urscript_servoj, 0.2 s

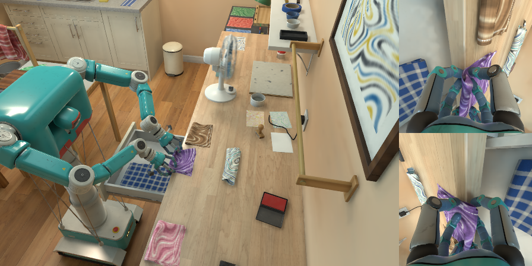R joints 63 13 -70 71 20 -65 -56, 601 2 914, 71 9 -70, -54 71 -45, 29, tips 0 -22 121, 21 0 121, 0 20 121, -20 0 121. L joints 62 36 -77 89 25 -59 -53, 600 129 914, 71 -8 -70, 54 70 46, 14, tips 0 16 120, 12 0 118, 0 -11 119, -13 0 119. Torso joints 522. Base. Camera 925 -847 2011, -15 71 -69, 98 21 -1
servoj([1.1012, 0.2325, -1.2235, 1.2476, 0.3510, -1.1325, -0.9825]) # right
rq_move(197) # right
set_thumb([0.000, -0.022, 0.121]) # right
set_index([0.021, 0.000, 0.121]) # right
set_middle([0.000, 0.020, 0.121]) # right
set_ring([-0.020, 0.000, 0.121]) # right
servoj([1.0847, 0.6240, -1.3396, 1.5522, 0.4297, -1.0384, -0.9234]) # left
rq_move(227) # left
set_thumb([0.000, 0.016, 0.120]) # left
set_index([0.012, 0.000, 0.118]) # left
set_middle([0.000, -0.011, 0.119]) # left
set_ring([-0.013, 0.000, 0.119]) # left
set_torso([0.522])
set_base([0.000, 0.000, 0.0000])

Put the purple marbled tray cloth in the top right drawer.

set_thumb([0.000, -0.021, 0.122]) # right
set_index([0.020, 0.000, 0.121]) # right
set_middle([0.000, 0.018, 0.121]) # right
set_ring([-0.018, 0.000, 0.121]) # right
servoj([1.0856, 0.6204, -1.3398, 1.5418, 0.4308, -1.0309, -0.9270]) # left
rq_move(216) # left
set_thumb([0.000, 0.019, 0.122]) # left
set_index([0.015, 0.000, 0.121]) # left
set_middle([0.000, -0.015, 0.121]) # left
set_ring([-0.016, 0.000, 0.121]) # left
set_base([0.000, 0.000, -0.0001])
